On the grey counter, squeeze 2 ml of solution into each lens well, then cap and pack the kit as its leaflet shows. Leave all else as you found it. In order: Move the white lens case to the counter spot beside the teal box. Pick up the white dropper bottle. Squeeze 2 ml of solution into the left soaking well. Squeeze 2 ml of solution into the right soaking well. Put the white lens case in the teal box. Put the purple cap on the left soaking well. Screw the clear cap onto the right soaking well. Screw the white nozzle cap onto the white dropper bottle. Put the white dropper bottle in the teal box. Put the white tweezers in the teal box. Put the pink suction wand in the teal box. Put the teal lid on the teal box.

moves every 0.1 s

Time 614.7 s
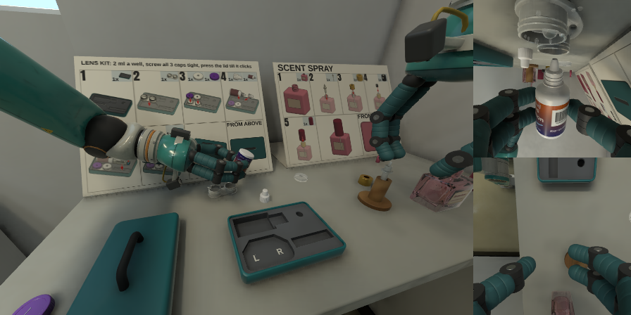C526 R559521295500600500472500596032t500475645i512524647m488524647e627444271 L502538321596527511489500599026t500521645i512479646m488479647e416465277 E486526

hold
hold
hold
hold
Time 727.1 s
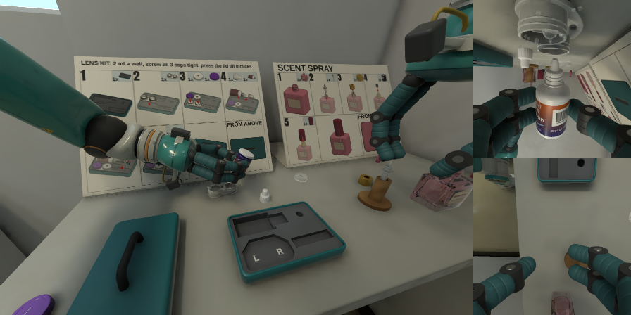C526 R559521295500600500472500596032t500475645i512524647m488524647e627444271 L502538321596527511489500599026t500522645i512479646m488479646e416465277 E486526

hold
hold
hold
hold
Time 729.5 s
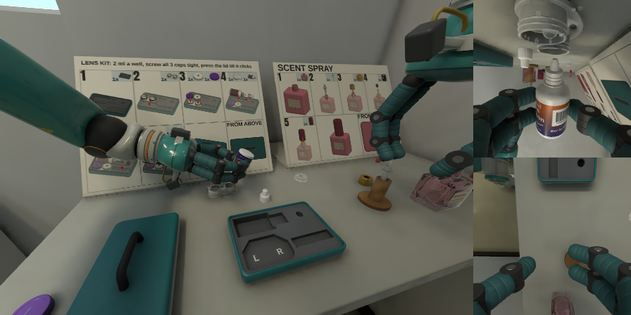C526 R559521295500600500472500596032t500475645i512524647m488524647e627444271 L502538321596527511489500599026t500522645i512479646m488479646e416465277 E486526

hold
hold
hold
hold
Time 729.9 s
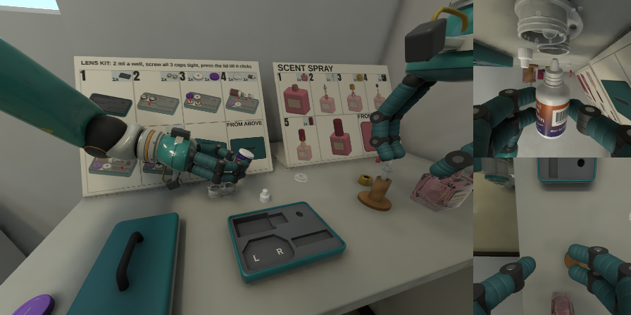C526 R559521295500600500472500596032t500475645i512524647m488524647e627444271 L502538321596527511489500599026t500522645i512479646m488479646e416465277 E486526

hold
hold
hold
hold
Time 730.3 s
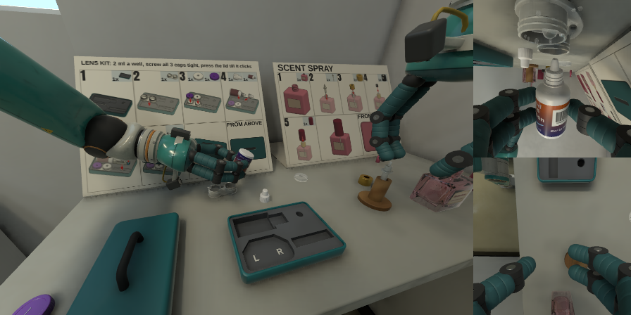C526 R559521295500600500472500596032t500475645i512524647m488524647e627444271 L502538321596527511489500599026t500522645i512479646m488479646e416465277 E486526

hold
hold
hold
hold
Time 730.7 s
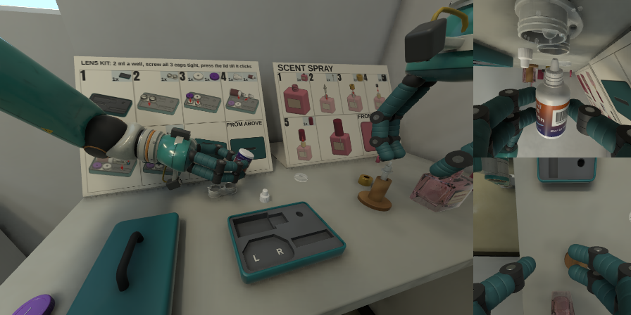C526 R559521295500600500472500596032t500475645i512524647m488524647e627444271 L502538321596527511489500599026t500522645i512479646m488479646e416465277 E486526

hold
hold
hold
hold
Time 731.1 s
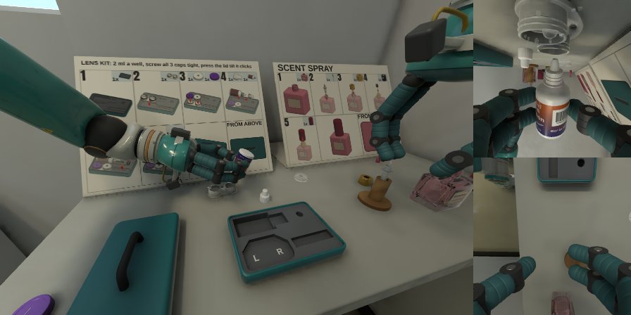C526 R559521295500600500472500596032t500475645i512524647m488524647e627444271 L502538321596527511489500599026t500522645i512479646m488479646e416465277 E486526

hold
hold
hold
hold
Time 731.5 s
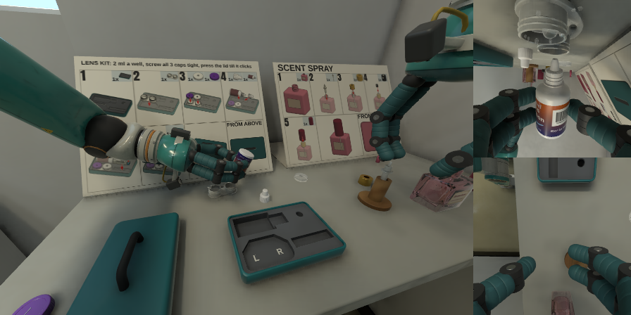C526 R559521295500600500472500596032t500475645i512524647m488524647e627444271 L502538321596527511489500599026t500522645i512479646m488479646e416465277 E486526

hold
hold
hold
hold
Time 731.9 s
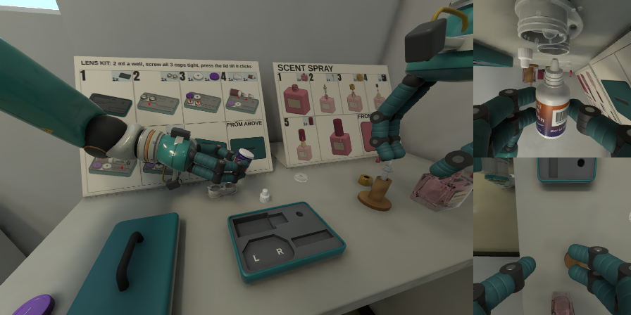C526 R559521295500600500472500596032t500475645i512524647m488524647e627444271 L502538321596527511489500599026t500522645i512479646m488479646e416465277 E486526

hold
hold
hold
hold
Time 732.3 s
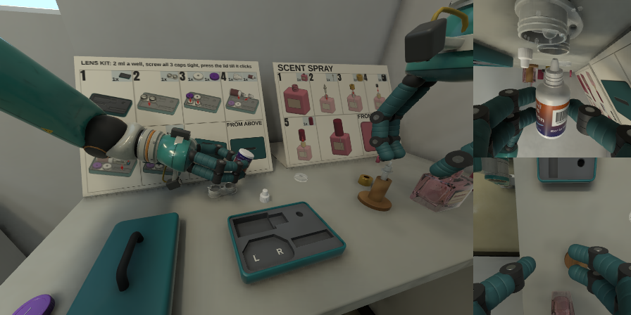C526 R559521295500600500472500596032t500475645i512524647m488524647e627444271 L502538321596527511489500599026t500522645i512479646m488479646e416465277 E486526

hold
hold
hold
hold
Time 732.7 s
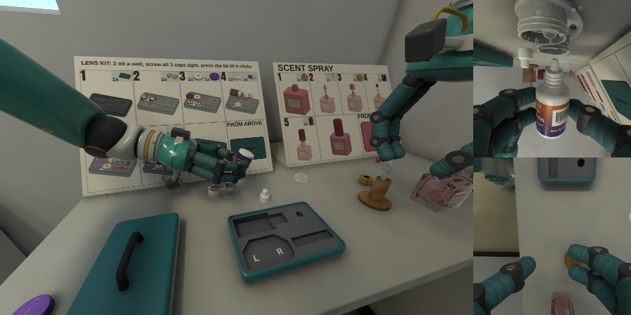C526 R559521295500600500472500596032t500475645i512524647m488524647e627444271 L502538321596527511489500599026t500522645i512479646m488479646e416465277 E486526

hold
hold
hold
Lm500510497
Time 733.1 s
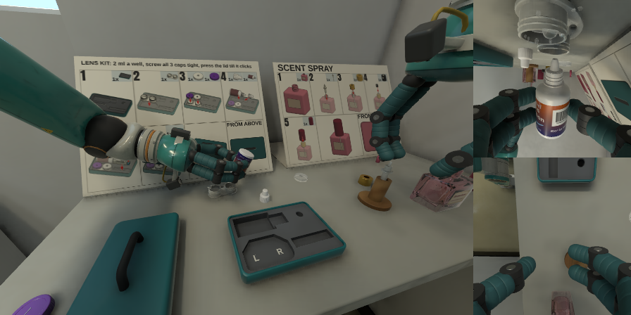C526 R559521295500600500472500596032t500475645i512524647m488524647e627444271 L502538321596527511489500599026t500522645i512479646m488479646e416465277 E486526

hold
hold
hold
hold
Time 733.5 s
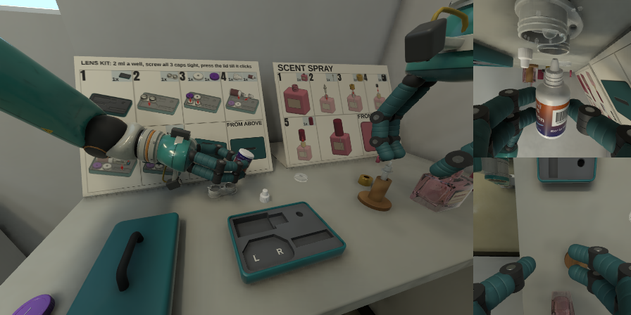C526 R559521295500600500472500596032t500475645i512524647m488524647e627444271 L502538321596527511489500599026t500522645i512479646m488479646e416465277 E486526

hold
hold
hold
hold
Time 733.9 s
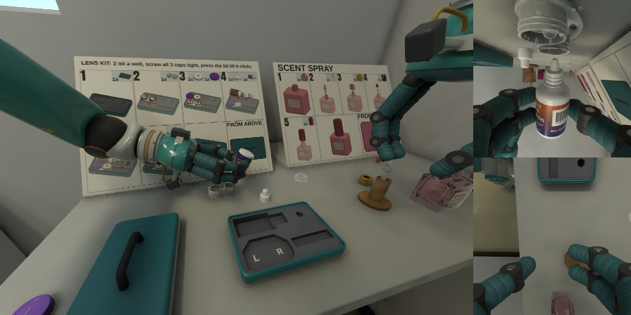C526 R559521295500600500472500596032t500475645i512524647m488524647e627444271 L502538321596527511489500599026t500522645i512479646m488479646e416465277 E486526

hold
hold
hold
hold
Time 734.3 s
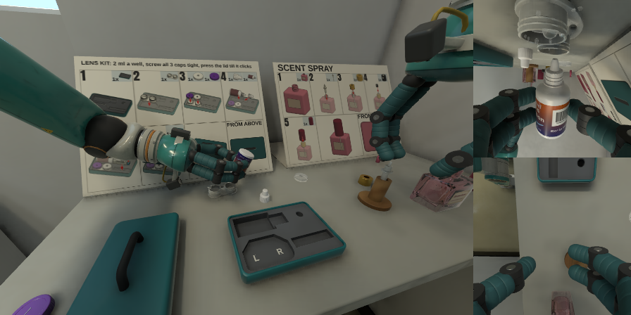C526 R559521295500600500472500596032t500475645i512524647m488524647e627444271 L502538321596527511489500599026t500522645i512479646m488479646e416465277 E486526

hold
hold
hold
hold
